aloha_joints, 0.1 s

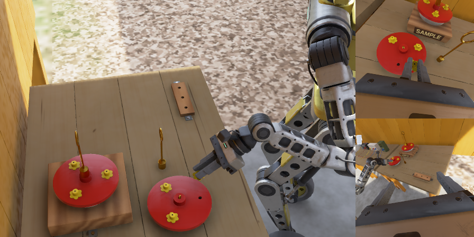R joints 58 42 -14 139 -90 84 22, 341 -82 357, 42 78 -47, 87 -49 -4, 110. L joints -31 32 45 130 -148 67 21, 341 523 96, 69 38 -62, 49 -87 0, 14. Torso joints 413. Base. Camera 214 1278 1022, 18 -70 -69, -97 -25 0
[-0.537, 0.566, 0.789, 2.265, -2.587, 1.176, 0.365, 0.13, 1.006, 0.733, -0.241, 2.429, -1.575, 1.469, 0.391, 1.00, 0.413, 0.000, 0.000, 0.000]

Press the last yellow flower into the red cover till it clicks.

[-0.563, 0.563, 0.835, 2.212, -2.534, 1.125, 0.309, 0.00, 1.006, 0.732, -0.242, 2.429, -1.575, 1.469, 0.391, 1.00, 0.413, 0.000, 0.000, 0.000]
